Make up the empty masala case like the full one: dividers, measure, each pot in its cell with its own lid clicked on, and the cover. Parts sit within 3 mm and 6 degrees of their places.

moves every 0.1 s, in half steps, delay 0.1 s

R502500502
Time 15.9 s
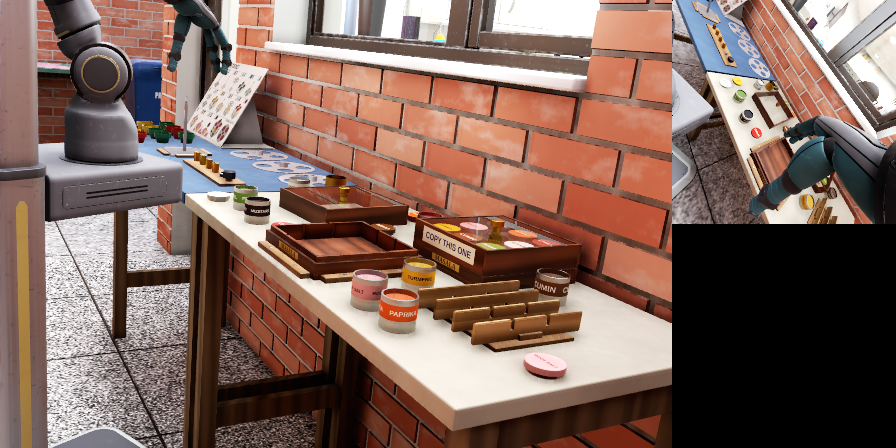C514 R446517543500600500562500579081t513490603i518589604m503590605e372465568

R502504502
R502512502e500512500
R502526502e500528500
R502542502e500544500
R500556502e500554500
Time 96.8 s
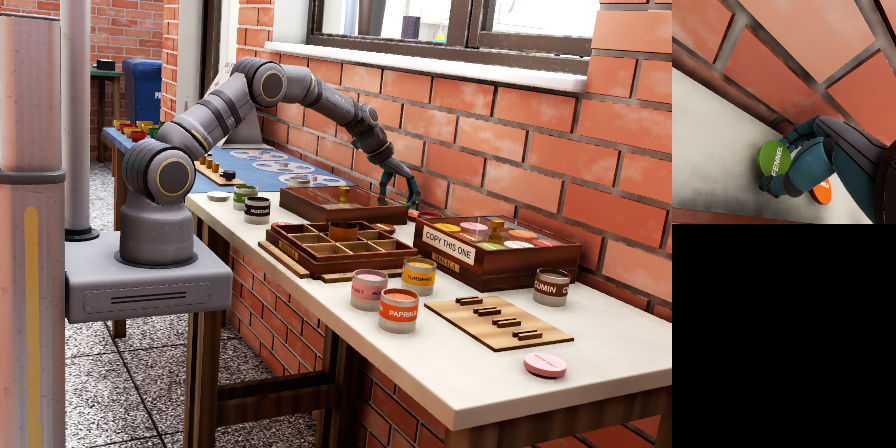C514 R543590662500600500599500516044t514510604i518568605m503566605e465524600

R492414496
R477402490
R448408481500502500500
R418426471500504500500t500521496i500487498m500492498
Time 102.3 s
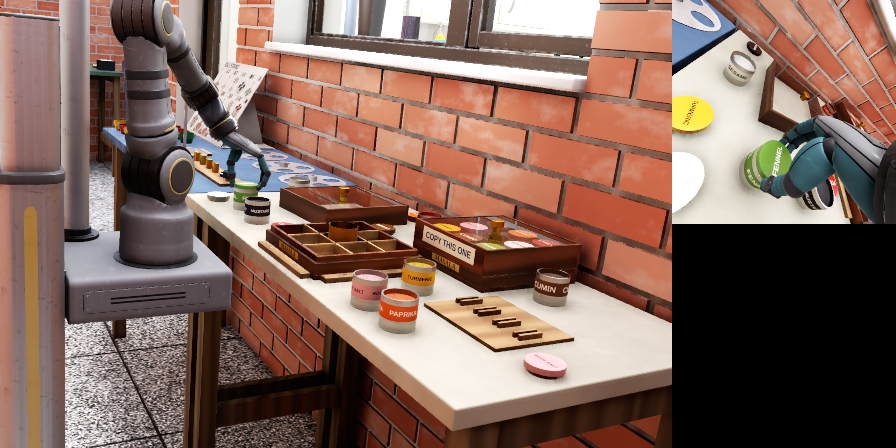C514 R458581632500600500600500505044t512511604i518567605m504566605e420500558

R550428470500530500500t502520497i499487498m500492499
R578430454500538500500
R602440436500546500500t502523496i499486498m500491498
R615452426500548500500t502527494i499484497m500490497
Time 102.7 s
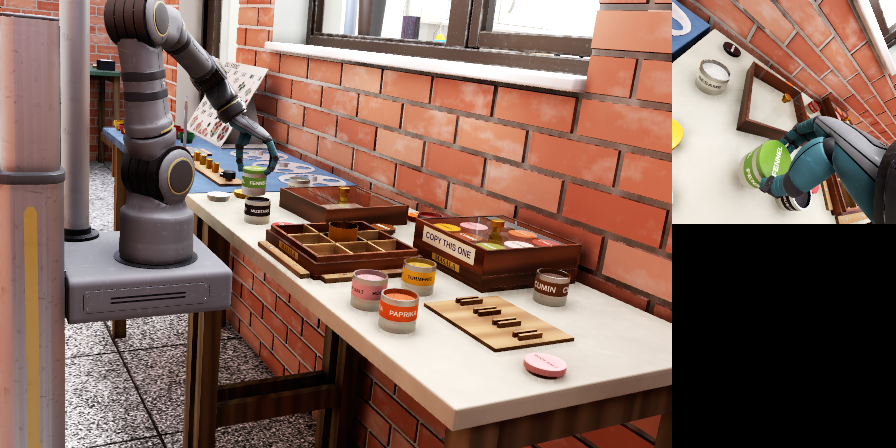C514 R465570629500600500600500492044t512510604i518567605m503566606e419500555

R619464416500550500500t502529493i499482496
R620474410500550500500
R617482402499550498500
R610486397499550498500i500483497
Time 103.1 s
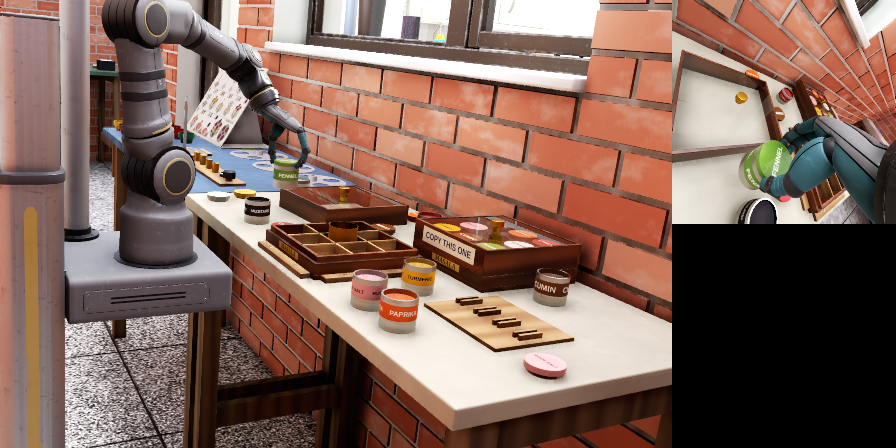C514 R483564617500600501594501466044t512510604i518567605m503566605e419500556

R602490389499550498500
R593494380499550498500
R578498371500550500500
R564500365500548500500
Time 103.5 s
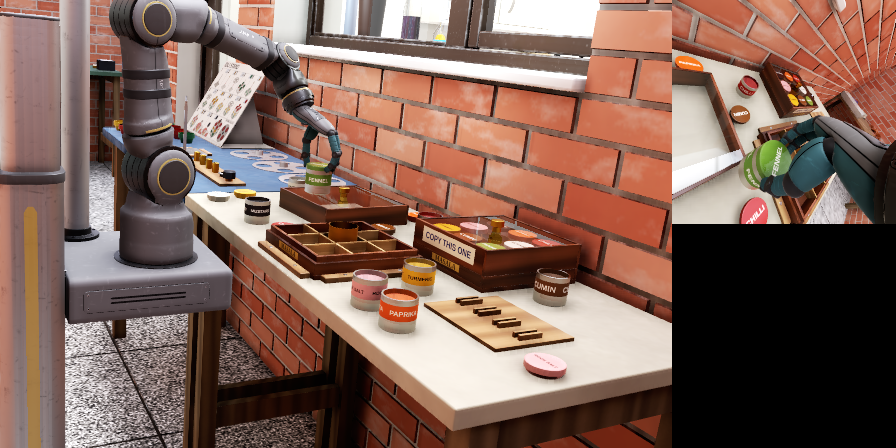C514 R499562600500600500581500442044t512510604i519567605m503566605e421500559

R546500358500548500500
R531502354499548498500
R516504351497550500500
R503504350497550500500
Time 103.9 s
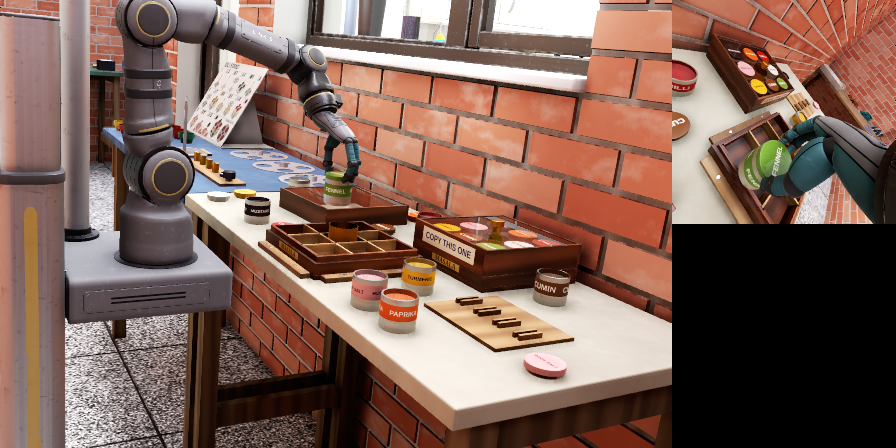C514 R508562575500600501561501420044t512510604i519567605m503566605e421500559

R493506350498550501500
R485508354500548500500
R481514364500546500500
R480518380499540498500
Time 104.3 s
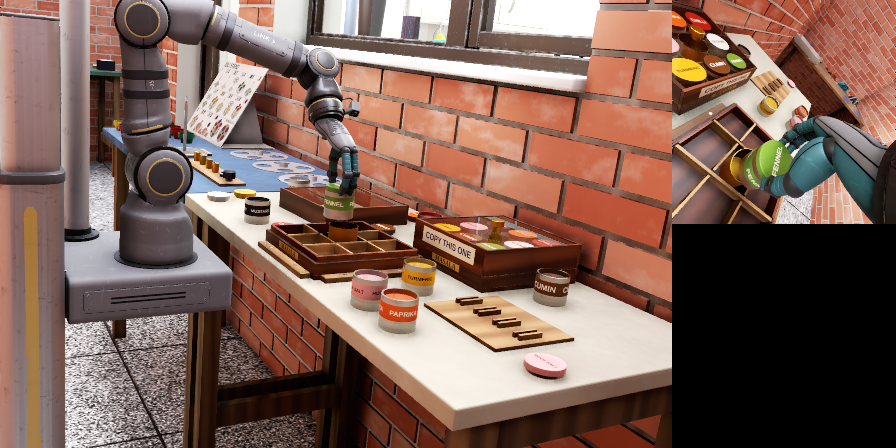C514 R507563552500600501537501407044t512510604i519567605m503566605e420500559

R483526410497528500500
R488530441
R494528469498506501500
R498522487
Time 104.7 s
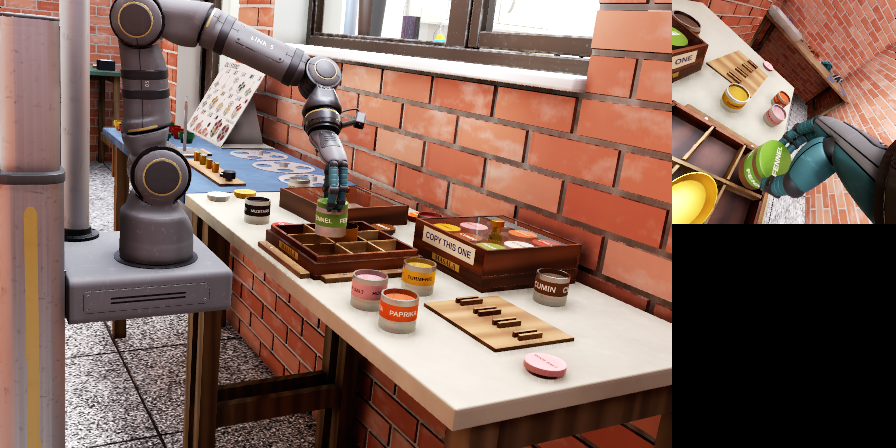C514 R504567537500600500523500403044t512510604i519567605m503566605e420500559

hold
hold
hold
hold
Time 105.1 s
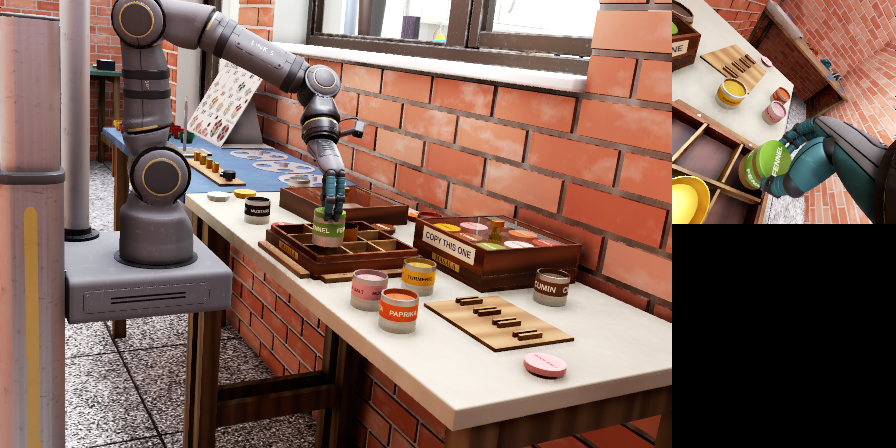C514 R504569536500600500522500402044t512510604i519567605m503566605e420500559

hold
Rt501529493m501489497
R503500500
hold
hold
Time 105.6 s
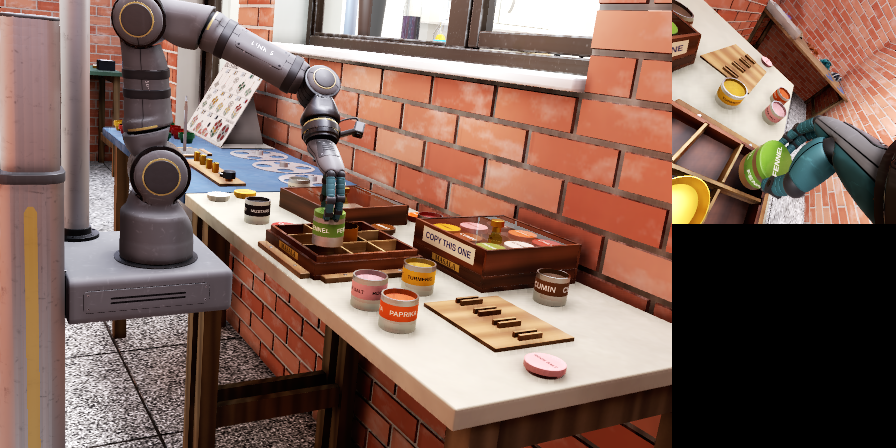C514 R504569536500600500522500402043t511511604i519567605m503566605e421500559

R501500502
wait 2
R503516500500504500500
R502534499500508500500
R503550498500510500500
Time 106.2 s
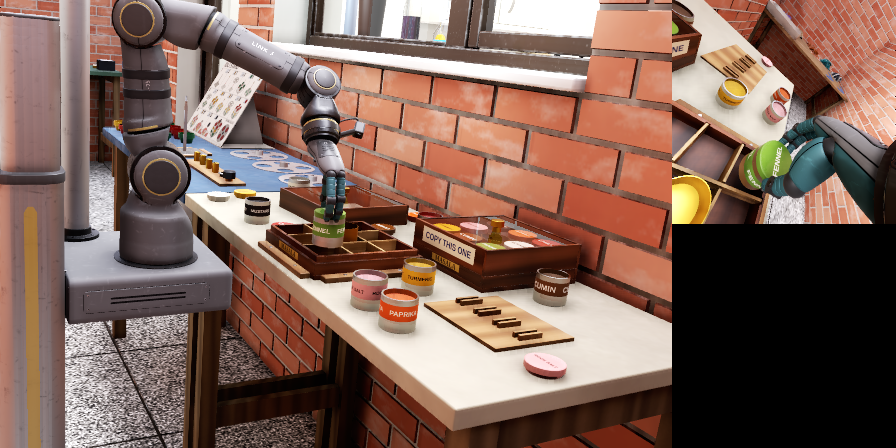C514 R504570537500600500522500402043t511511604i519567605m504566605e421500559

R502552499
R502542499t504528493
R500528500
hold
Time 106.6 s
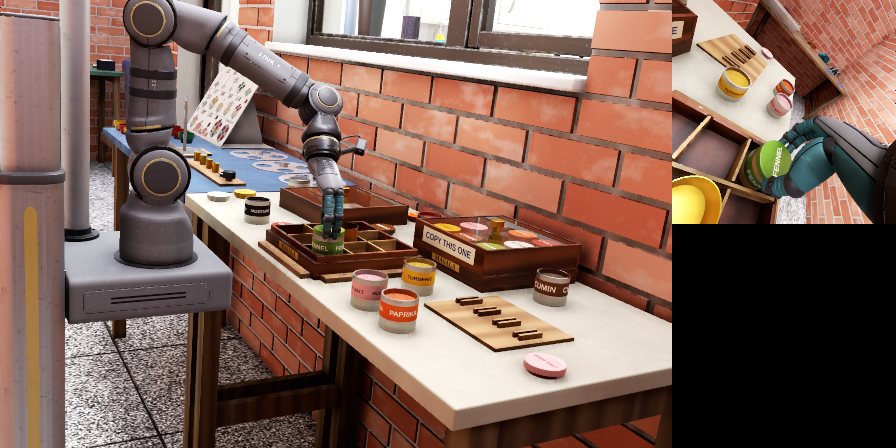C514 R504578536500600500518500402044t511511604i519567605m504566605e425499561

R501506502
hold
hold
Rt502522496i498486498m500492498
R503498500t501507500i499495500m500497500
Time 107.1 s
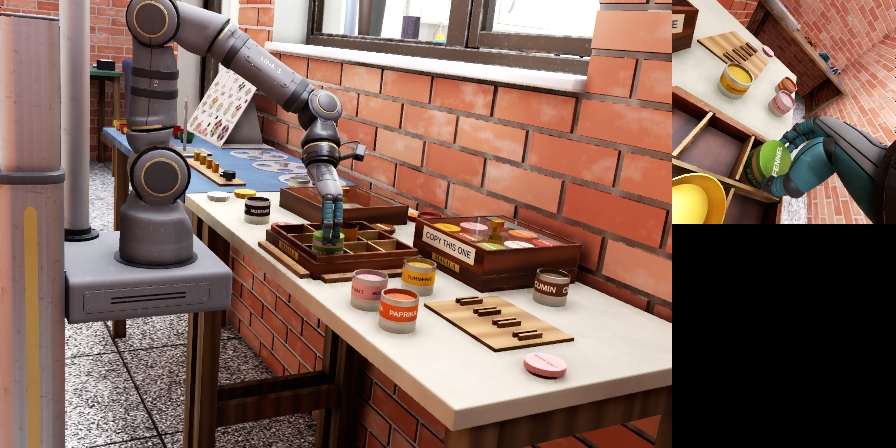C514 R504579536500600500518500402044t512510604i518567605m503566605e426499561

Rt500499500i500501500m500501500
R500496500t500499500i501501500m500501500
R500488500t500499500i501502500m500502500
R501478502500498500500t500499500i500502500m500502500
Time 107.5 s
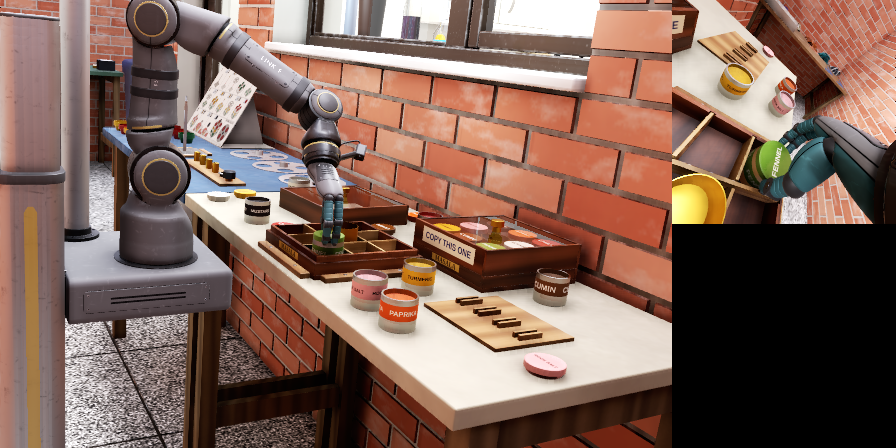C514 R504579536500600500518500402048t512508604i519569605m503568605e426499561

R502464513500494500500t500495500i500505500m500505500
R504454529500488500500t500493500i499508500m500508500
R508458561500478500500t501495500i499505500
R513470590500468500500e482502486
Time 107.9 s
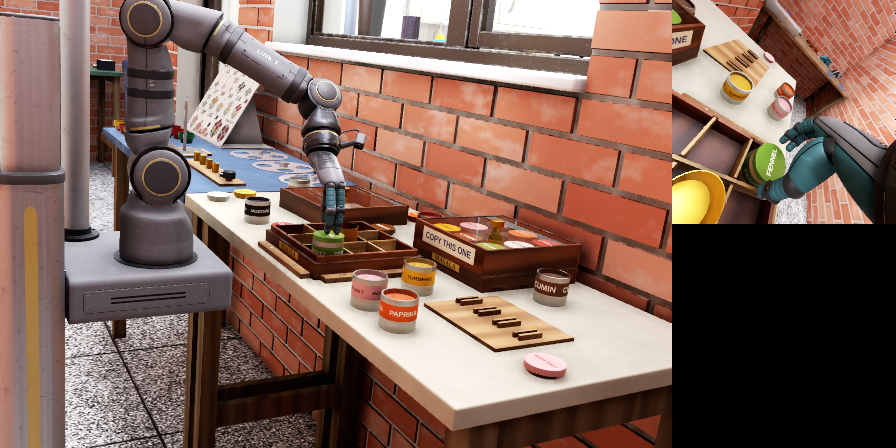C514 R505573540500600500523500403061t512502605i518576606m503575605e422499560

R516482618500458500500
R518490634500452500500
R518492641500450500500
R518494644500448500500
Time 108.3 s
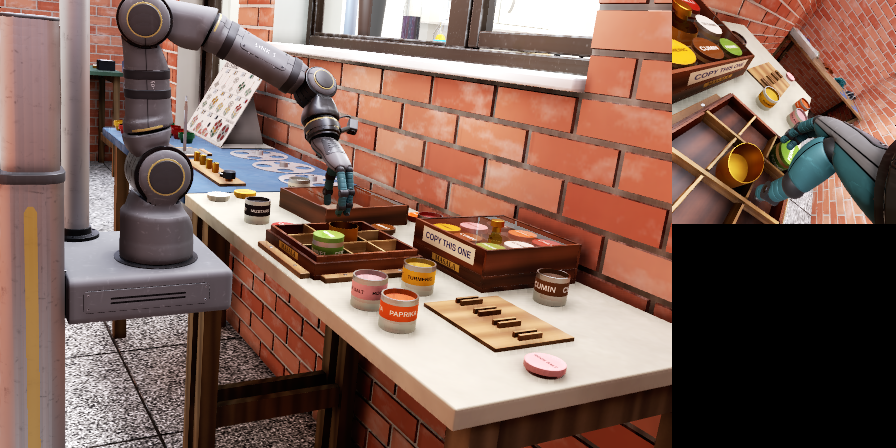C514 R507570557501600499542499409062t513502604i518576606m503576605e421500559

R518496647501448502500
R518496647501448502500
R518498647501448502500
R519498646502448499500
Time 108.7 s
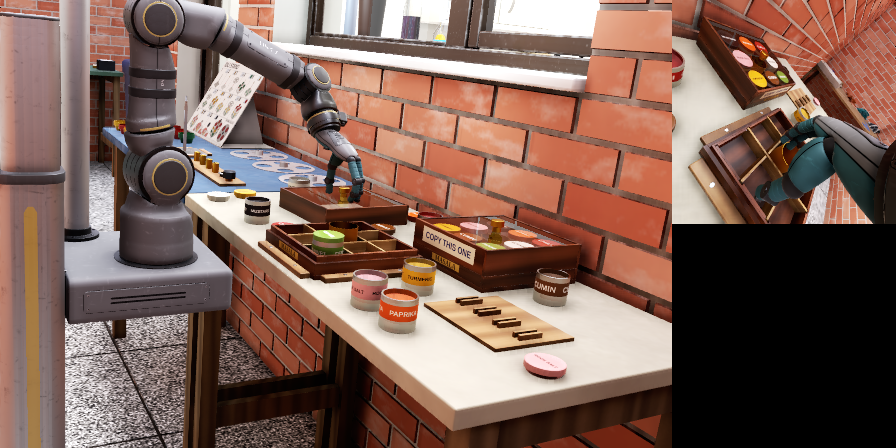C514 R510570583500600499569499427062t513502604i518576606m503576605e426499562

R518498644502448499500
R518498644502448499500
R518500644501448502500
R519500646501448502500
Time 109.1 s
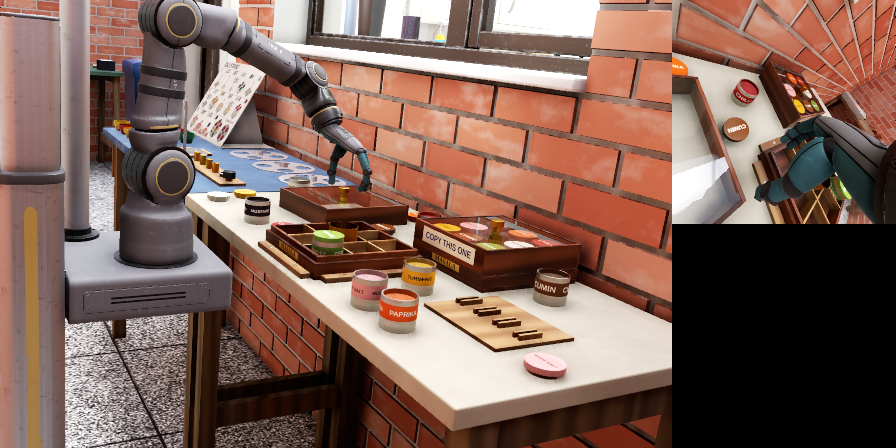C514 R513569603501600499584499447062t513502604i518576606m503576605e430499566

R519500646503448500500
R518500644502450499500
R518502644502448499500
R520502643502448499500
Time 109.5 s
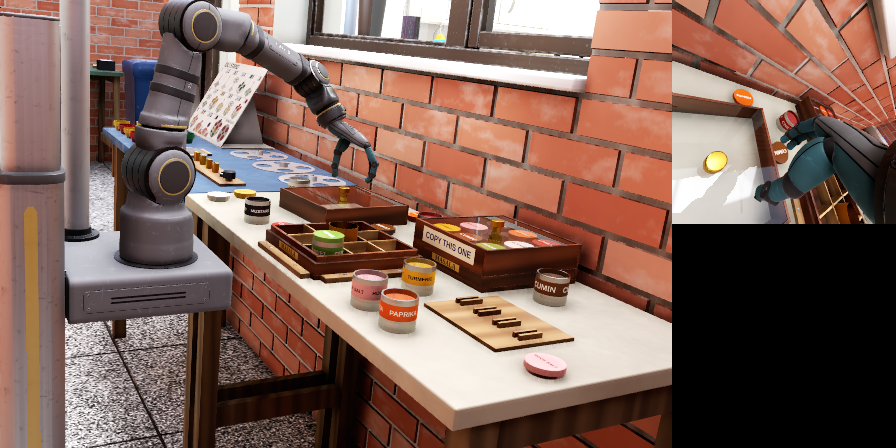C514 R516569629500600499597500475062t513502604i518576606m503576605e439501577

R520504643502448499500
R520504643502448499500
R520506643502450499500
R520508643503448500500
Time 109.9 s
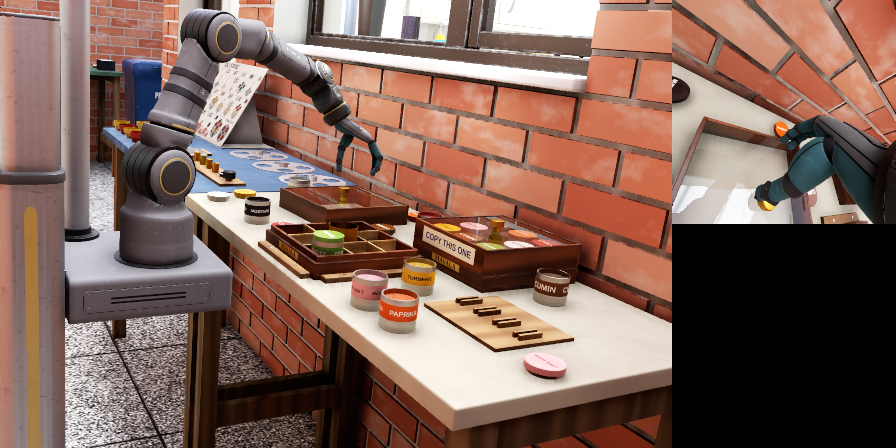C514 R518570652500600499600500504062t513502604i518576606m503576605e446506587

R520510643502448499500
R521514642502448499500
R522520639502450499500
R521526634502452499500
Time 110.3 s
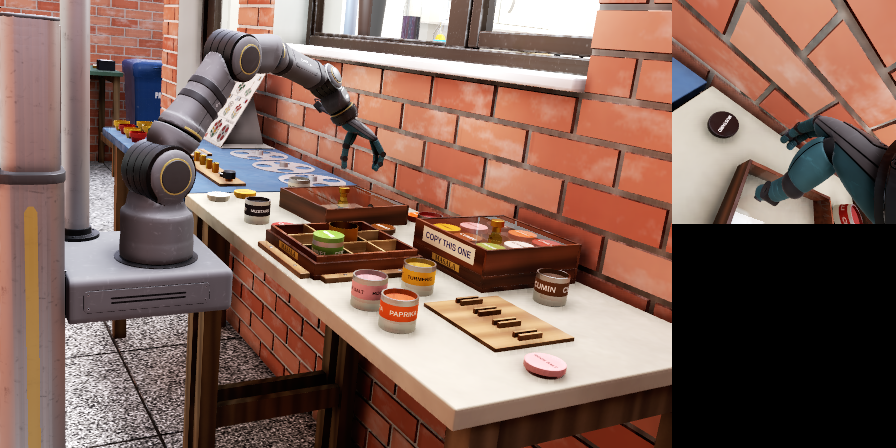C514 R521572672500600499596500528062t513502604i518576606m503576605e453513595

R519536616502458499500
R517544592503466500500
R513542560
R508534531
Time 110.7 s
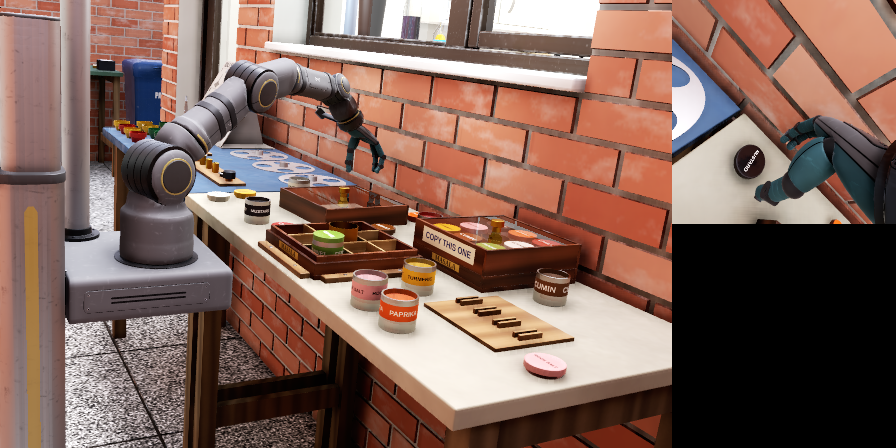C514 R523578690500600499587500549062t513502604i518576606m503576605e461527607

R504520512502496499500
hold
hold
hold
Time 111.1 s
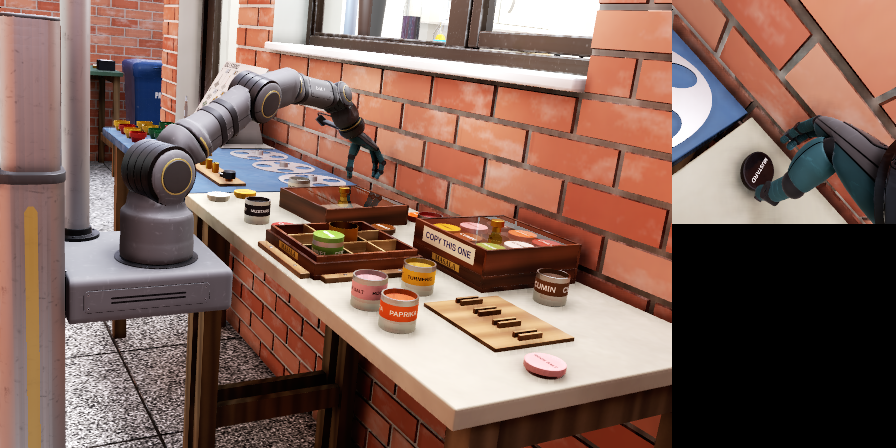C514 R524581693500600500586500551062t513502604i518576606m503576605e463532609

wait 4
R502498496
hold
hold
hold
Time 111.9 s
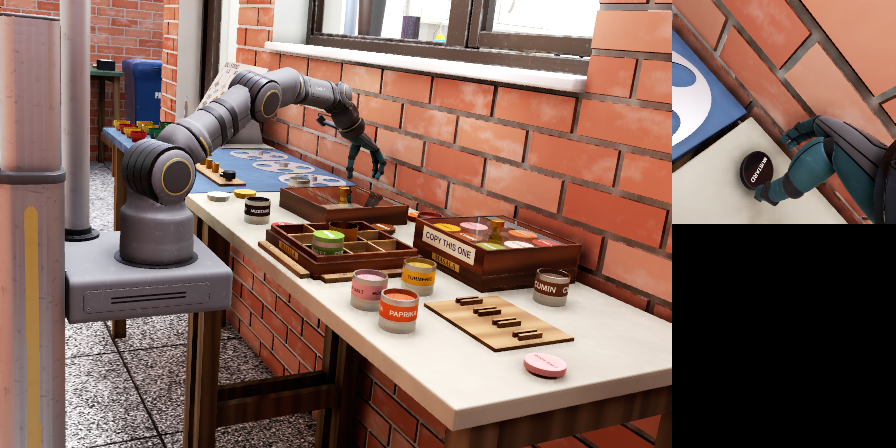C514 R524581693500600500586500551062t513502604i518576606m503576605e463532609

hold
R500520497
R500542497
R500560497
R500560497
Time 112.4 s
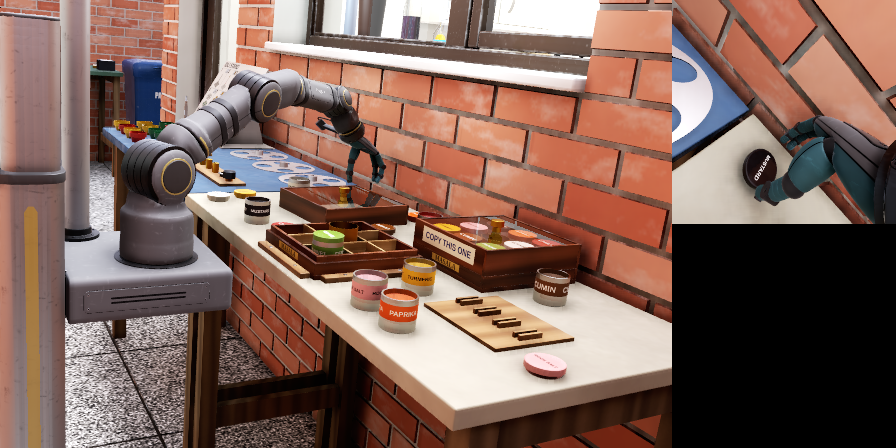C514 R524585693500600500586500551062t513502604i518576606m503576605e463532609

R500544497
hold
hold
hold
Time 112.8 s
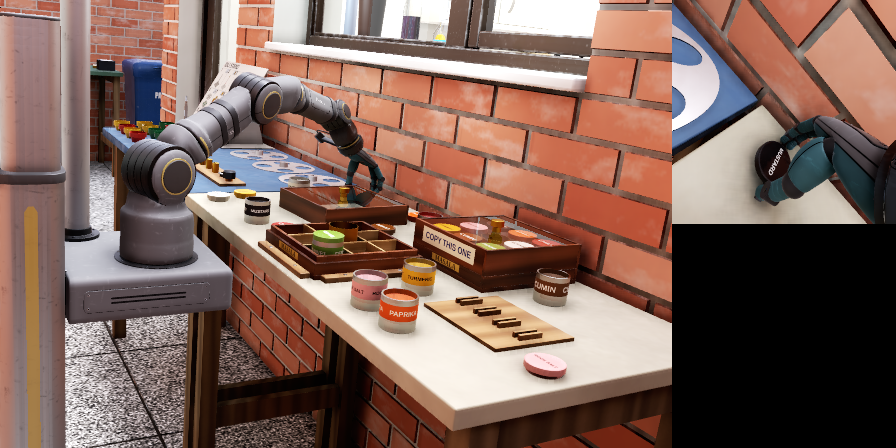C514 R524592692500600500586500551062t513502604i518576606m503576605e463533610

hold
Rt500503500i500498500m500497500
Rt500505500i500496500m500495500
Rt500505500i500496500m500495500
Rt500505500i500496500m500495500
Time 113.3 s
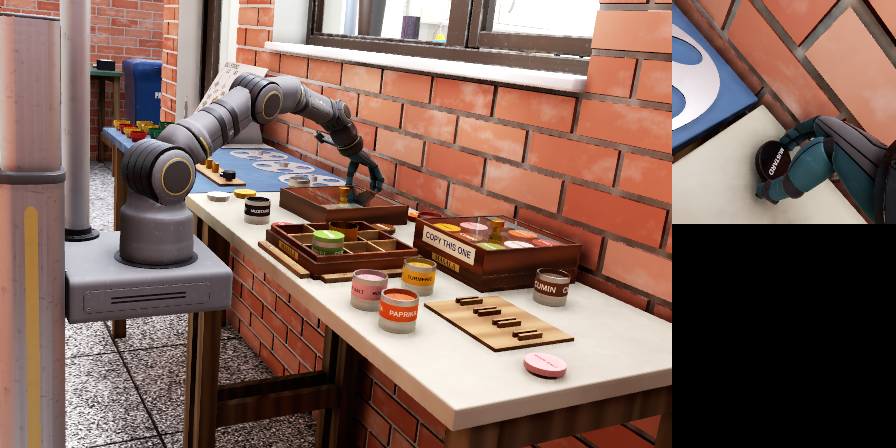C514 R524592692500600500586500551055t513505604i518573606m503572605e463533610

Rt500505500i500496500m500495500
Rt500505500i500496500m500495500
Rt500504500i500495500m500495500
Rt500501500i500499500m500499500
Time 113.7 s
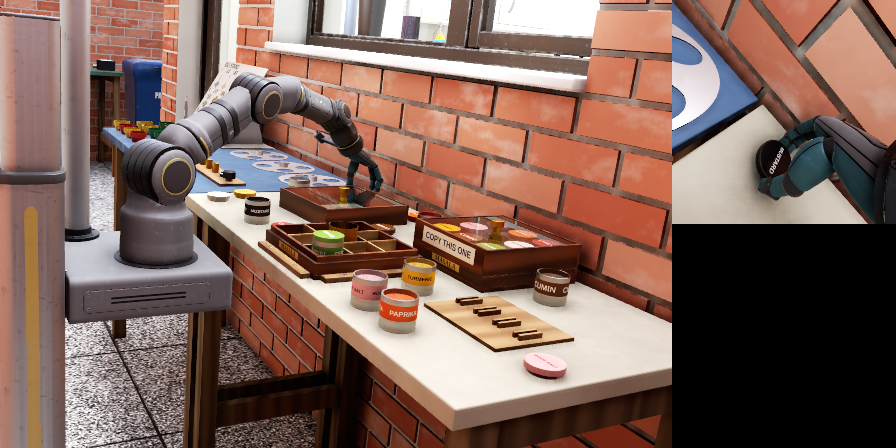C514 R524592692500600500586500551047t513509605i518569606m503567606e463533610

Rt500511499i500494499m500497499
Rt501522496i500488498m500494498
R500494500t502529494i499483498m500491498
R502470499t502527494i499483497
R500442497t502528493i499481496m501489497
R498418494
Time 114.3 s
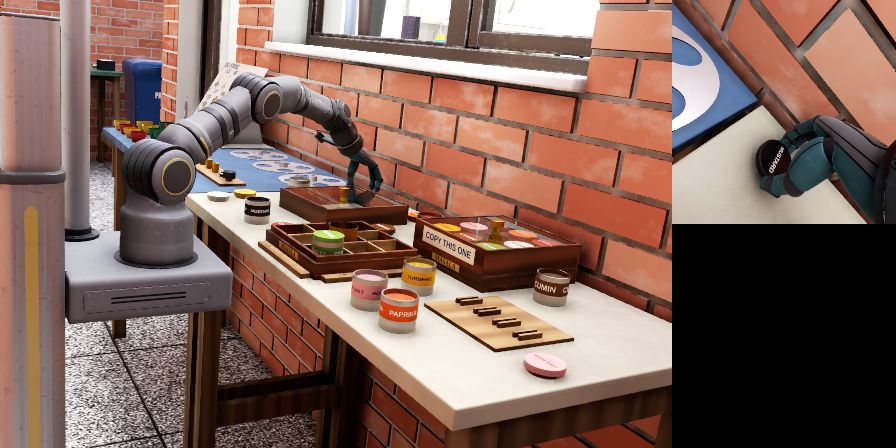C514 R524590693500600500586500551043t513511604i518569605m503566605e463532609

R496414491
R496434491
hold
hold
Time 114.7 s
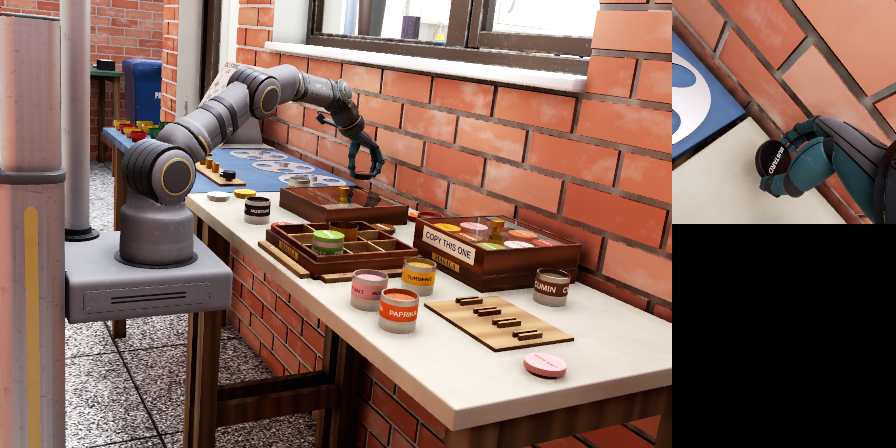C514 R523579692500600500586500551043t513511604i518568605m503566605e462530608

hold
hold
hold
R502498499 B499497500
B496487500
